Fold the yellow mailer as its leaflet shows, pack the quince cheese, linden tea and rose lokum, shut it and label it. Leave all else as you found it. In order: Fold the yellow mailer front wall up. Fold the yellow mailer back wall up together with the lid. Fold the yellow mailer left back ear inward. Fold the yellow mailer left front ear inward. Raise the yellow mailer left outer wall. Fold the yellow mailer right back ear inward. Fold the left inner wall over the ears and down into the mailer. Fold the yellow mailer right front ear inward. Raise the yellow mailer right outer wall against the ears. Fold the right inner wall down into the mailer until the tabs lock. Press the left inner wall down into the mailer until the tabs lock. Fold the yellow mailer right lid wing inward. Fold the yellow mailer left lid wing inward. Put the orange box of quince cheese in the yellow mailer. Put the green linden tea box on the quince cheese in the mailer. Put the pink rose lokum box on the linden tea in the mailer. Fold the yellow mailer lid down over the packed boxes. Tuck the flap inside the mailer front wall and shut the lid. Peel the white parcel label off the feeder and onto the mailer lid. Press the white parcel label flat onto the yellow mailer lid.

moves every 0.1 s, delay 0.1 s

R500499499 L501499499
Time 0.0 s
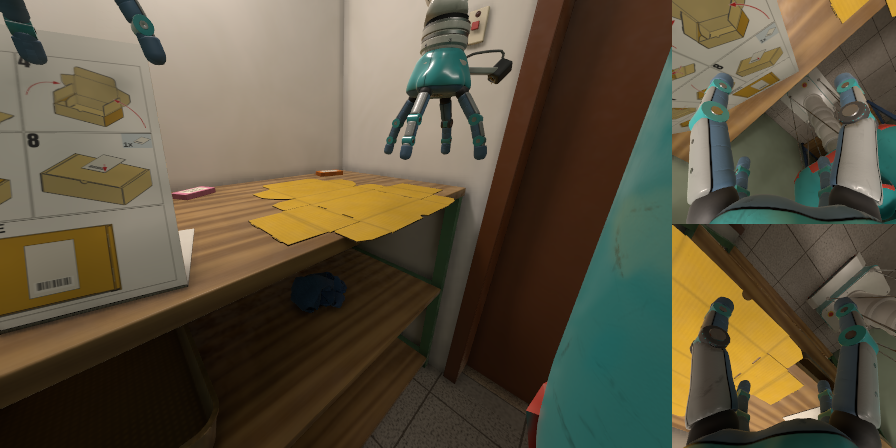C522 R538509341501600499430500429126t500427623i572500623m500572623r428500623e603439315 L448486292500600500570499571126t500573623i573500623m500427623r427500623e415445229 E455521

R501496499 L501496499
R501490499e500489498 L500490500e500493500
R501482499e499481499 L500482499e501485500
R501476500e500478499 L501476499e502480499
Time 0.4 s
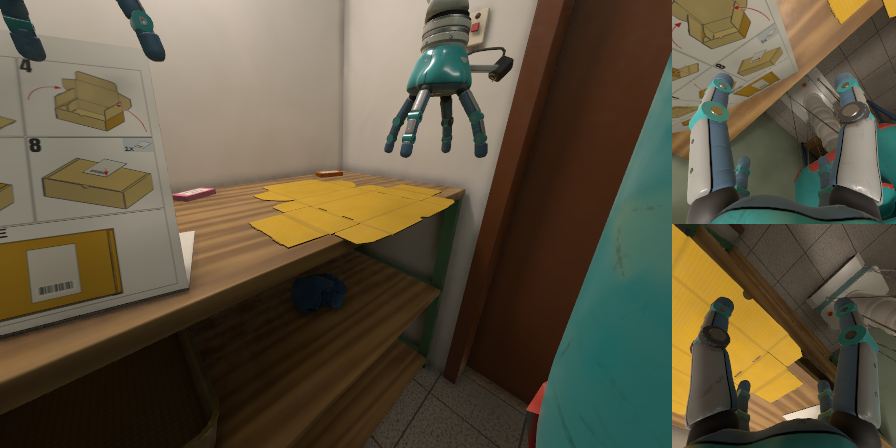C522 R538508341501600499430500429126t500427623i572500623m500572623r428500623e603439314 L448485292500600501570499571126t500573623i573500623m500427623r427500623e415445229 E455521

R501474500e500478498 L501474499e503480500
R500476500e500480499 L501476500e502481500
R500480499e501483501 L500480500e501483500
R500480499e501483501 L500480500e501482500
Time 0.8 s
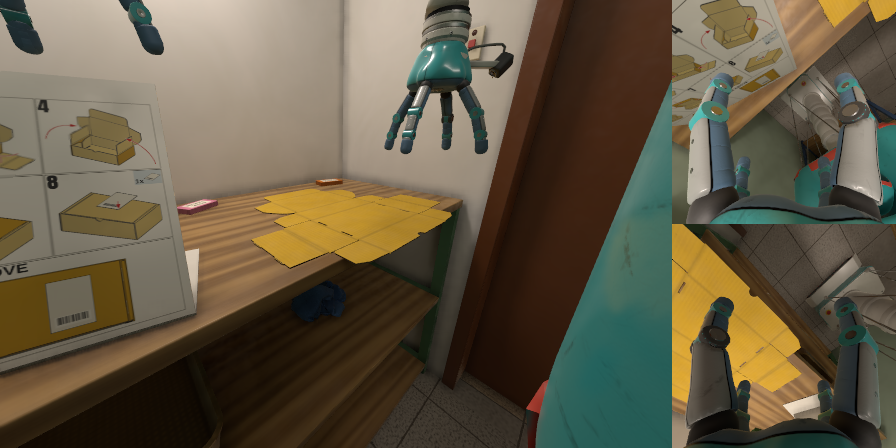C522 R538507341501600499430500429126t500427623i572500623m500572623r428500623e603439314 L448484292500600501570499571126t500573623i573500623m500427623r427500623e416445229 E455521

R500480500e501482501 L501480499e500482500
R500480499e501481501 L501480499e500482500
R501480499e500480501 L500480499e500481500
R500482500e500481501 L500482500e500482500
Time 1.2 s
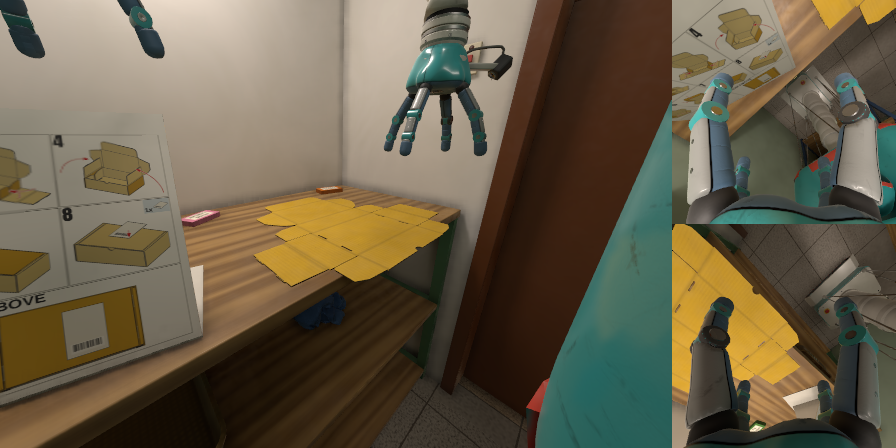C522 R538508341501600499430500429126t500427623i572500623m500572623r428500623e603440314 L448485292500600500570499571126t500573623i573500623m500427623r427500623e416447229 E455521

R500489500e499486502 L501489500e499488500
Re499493501
hold
hold
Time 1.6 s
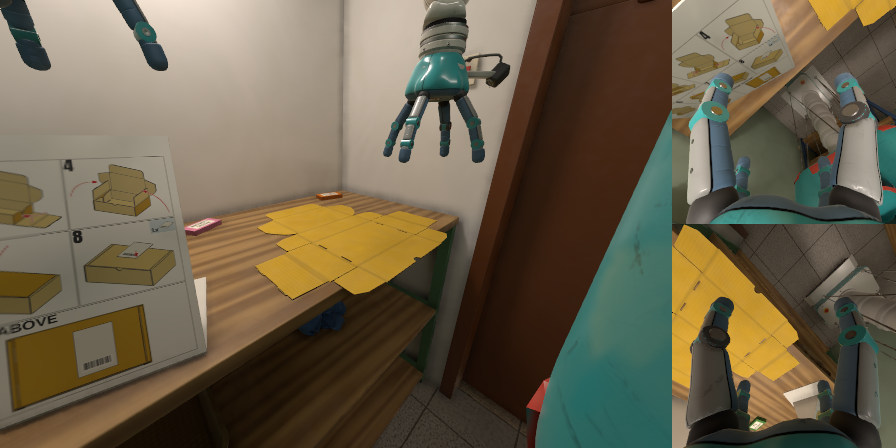C522 R538510341501600499430500429126t500427623i572500623m500572623r428500623e603440315 L448487293500600500570499571126t500573623i573500623m500427623r427500623e416447229 E455521

hold
hold
L500498499
R500499499
R500501498499499501500e503505502
